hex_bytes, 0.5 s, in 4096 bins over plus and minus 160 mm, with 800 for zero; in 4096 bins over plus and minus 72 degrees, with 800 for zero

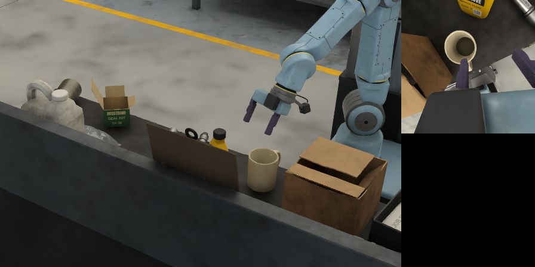R 198 943 1503, -36 88 -30, -64 0 77, 72. Camera 1100, 1 54 84, 100 -2 0

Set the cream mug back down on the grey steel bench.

8427E96A2800800800000
